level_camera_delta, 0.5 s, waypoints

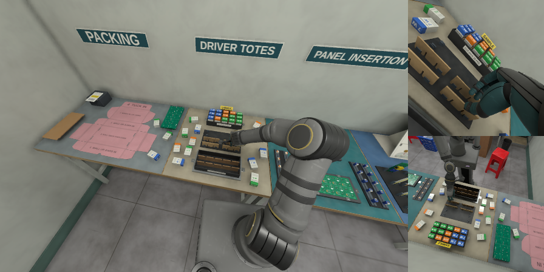R 159 667 481, 0 100 1, 18 -1 98, 14, tips 12 26 104, 18 53 105, 3 53 105. Base. Camera 753, 0 78 62, 100 0 0

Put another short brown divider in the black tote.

R508543508499502500501t500500500i500500500m500500500
